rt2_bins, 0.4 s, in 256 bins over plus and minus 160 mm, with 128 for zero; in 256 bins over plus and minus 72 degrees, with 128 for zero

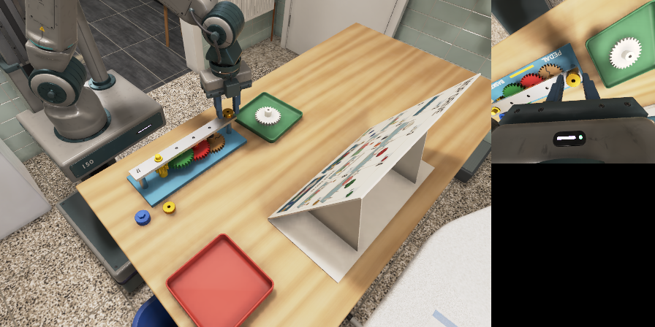R 456 235 91, 0 1 -100, 41 91 1, 34. Base. Camera 885 -178 617, -41 47 -78, 74 68 1

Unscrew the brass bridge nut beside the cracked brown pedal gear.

0 128 128 127 127 129 42 176 128 128 128
